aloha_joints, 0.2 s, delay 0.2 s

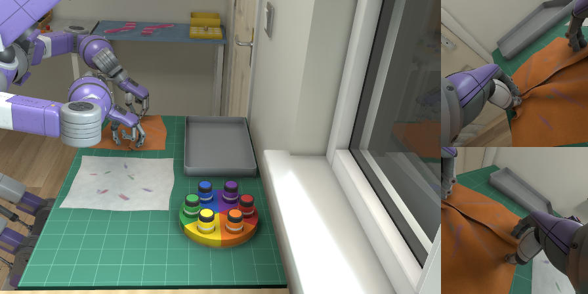R joints 124 20 -95 124 -131 98 -73, 462 22 16, 1 0 -100, 100 -7 1, 47, tips 15 16 124, 23 77 125, 6 78 125, -10 40 66. L joints 106 71 -75 136 49 -74 65, 475 210 21, 1 -1 -100, -100 7 -1, 0, tips 19 -38 124, 23 -53 125, 8 -48 126, -10 -43 56. Torso joints 258. Base. Camera 652 -1220 722, 8 86 -50, 100 -6 5
[1.857, 1.244, -1.310, 2.377, 0.857, -1.283, 1.130, 0.00, 0.019, -0.038, 0.124, 0.023, -0.053, 0.125, 0.008, -0.048, 0.126, -0.010, -0.043, 0.056, 2.167, 0.348, -1.661, 2.166, -2.290, 1.711, -1.275, 0.49, 0.015, 0.016, 0.124, 0.023, 0.077, 0.125, 0.006, 0.078, 0.125, -0.010, 0.040, 0.066, 0.258, 0.000, 0.000, 0.000]

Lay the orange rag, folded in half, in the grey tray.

[1.853, 1.244, -1.312, 2.376, 0.852, -1.280, 1.132, 0.00, 0.017, -0.053, 0.119, 0.022, -0.046, 0.122, 0.005, -0.038, 0.120, -0.010, -0.042, 0.056, 2.164, 0.348, -1.665, 2.164, -2.295, 1.708, -1.275, 0.39, 0.015, 0.020, 0.124, 0.023, 0.074, 0.125, 0.006, 0.073, 0.125, -0.010, 0.040, 0.066, 0.258, 0.000, 0.000, 0.000]
